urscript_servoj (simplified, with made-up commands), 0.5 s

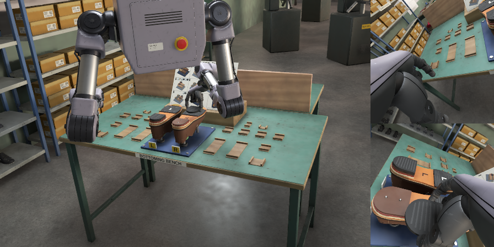R joints -15 5 125 27 -79 -20, 360 -208 195, -9 14 -99, 89 46 -2, 44, tips 15 6 124, 24 86 125, 5 44 65, -12 41 59, -27 38 53. L joints -38 15 135 10 -50 0, 305 289 219, 16 0 -99, -97 18 -15, 52, tips 14 -1 124, 25 -92 126, 5 -44 74, -11 -40 66, -27 -38 59. Torso joints 662. Base. Camera -1241 239 837, 89 -22 -40, -27 -96 -7
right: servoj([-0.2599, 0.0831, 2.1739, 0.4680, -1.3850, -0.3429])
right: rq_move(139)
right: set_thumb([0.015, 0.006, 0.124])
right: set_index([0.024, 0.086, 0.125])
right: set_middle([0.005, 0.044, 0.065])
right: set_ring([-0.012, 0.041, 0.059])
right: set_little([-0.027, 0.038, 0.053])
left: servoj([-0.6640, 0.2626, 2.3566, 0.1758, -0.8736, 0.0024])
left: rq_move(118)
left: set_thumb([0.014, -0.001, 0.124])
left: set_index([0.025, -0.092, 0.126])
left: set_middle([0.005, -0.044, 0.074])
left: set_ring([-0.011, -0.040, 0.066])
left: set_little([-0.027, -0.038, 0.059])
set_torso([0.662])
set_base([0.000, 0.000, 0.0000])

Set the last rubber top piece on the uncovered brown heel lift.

right: servoj([-0.2597, 0.0921, 2.1745, 0.4743, -1.3823, -0.3382])
right: rq_move(178)
right: set_thumb([0.015, 0.012, 0.124])
right: set_index([0.023, 0.080, 0.125])
right: set_ring([-0.011, 0.041, 0.059])
right: set_little([-0.027, 0.039, 0.053])
left: servoj([-0.6593, 0.2503, 2.3567, 0.1752, -0.8799, -0.0086])
left: rq_move(117)
left: set_thumb([0.015, -0.001, 0.124])
left: set_index([0.024, -0.091, 0.126])
set_base([-0.025, 0.066, 0.0444])
